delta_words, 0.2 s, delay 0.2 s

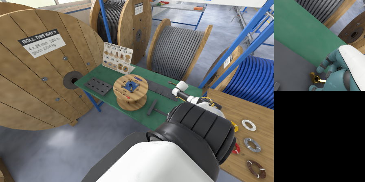R 402 743 586, 0 100 0, 51 0 86, 16, tips 15 25 124, 15 69 125, 6 44 74, -10 40 66, -21 39 59. Base. Head -41 51. Camera 1546, 0 78 63, 100 0 0

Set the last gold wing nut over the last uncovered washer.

R right 1 close 4t500504500i500496500m500500500r500500500l500500500 B500500500
